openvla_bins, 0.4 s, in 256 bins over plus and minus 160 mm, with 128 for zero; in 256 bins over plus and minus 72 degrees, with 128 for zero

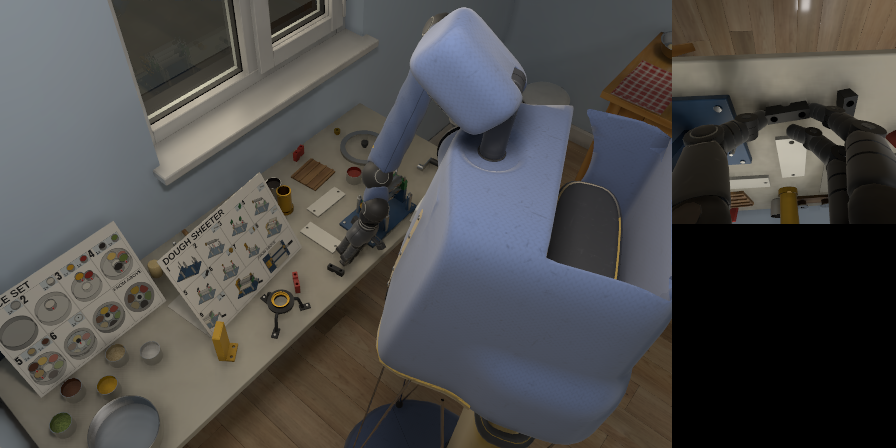R 54 88 1881, -22 50 83, -73 48 -49, 36, tips 0 -31 175, 15 39 178, -15 14 173. Base. Camera 1523, 0 -64 -77

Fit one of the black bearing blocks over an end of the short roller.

128 121 120 128 128 128 41 128 117 133 128 136 131 128 135 131 128 128 128
